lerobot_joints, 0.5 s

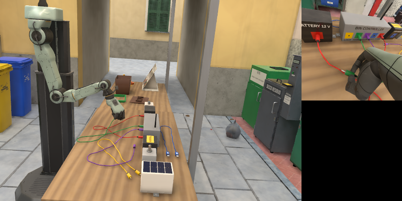R joints -85 9 106 -4 -90 39, 105 516 50, -33 -6 -94, 61 74 -26, 0, tips 23 42 128, 25 68 130, 8 54 76, -14 52 67. Torso joints 690. Base. Camera 1723 696 697, -96 3 -29, 1 100 7
{"j1.pos": -84.7, "j2.pos": 8.8, "j3.pos": 105.6, "j4.pos": -4.0, "j5.pos": -90.2, "j6.pos": 39.0, "grip.pos": 0, "thumb_x.pos": 22.8, "thumb_y.pos": 41.6, "thumb_z.pos": 127.9, "index_x.pos": 24.6, "index_y.pos": 67.6, "index_z.pos": 130.1, "middle_x.pos": 8.3, "middle_y.pos": 53.9, "middle_z.pos": 76.0, "ring_x.pos": -13.6, "ring_y.pos": 51.6, "ring_z.pos": 67.1, "t1.pos": 689.9, "forward.pos": 0.0, "left.pos": 0.0, "turn_left.pos": 0.0}

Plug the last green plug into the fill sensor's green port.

{"j1.pos": -100.3, "j2.pos": 19.9, "j3.pos": 91.9, "j4.pos": -11.8, "j5.pos": -99.6, "j6.pos": 82.8, "grip.pos": 0, "thumb_x.pos": 26.6, "thumb_y.pos": 63.5, "thumb_z.pos": 115.8, "index_x.pos": 29.5, "index_y.pos": 46.9, "index_z.pos": 117.0, "middle_x.pos": 8.3, "middle_y.pos": 53.9, "middle_z.pos": 75.9, "ring_x.pos": -13.6, "ring_y.pos": 51.6, "ring_z.pos": 67.1, "t1.pos": 689.9, "forward.pos": 0.0, "left.pos": 0.0, "turn_left.pos": 0.0}
